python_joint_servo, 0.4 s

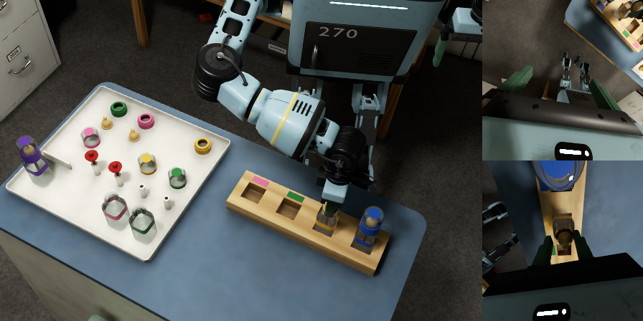R joints 107 15 -102 88 89 -78 -6, 483 -33 921, 0 0 -100, 98 -19 0, 40. L joints 131 53 -71 134 127 -105 89, 273 207 1197, 0 0 -100, 0 -100 0, 110. Torso joints 470. Base. Camera 1186 -163 2019, -59 -7 -81, -12 99 0
right.servo_j([1.859, 0.267, -1.777, 1.542, 1.549, -1.357, -0.098])
right.gripper.move(0.040)
left.servo_j([2.294, 0.917, -1.248, 2.336, 2.216, -1.829, 1.548])
left.gripper.move(0.110)
torso.move(0.470)
base.move(0.000, 0.000, 0.000)

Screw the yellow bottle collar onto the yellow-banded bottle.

right.servo_j([1.883, 0.273, -1.755, 1.555, 1.569, -1.385, -0.096])
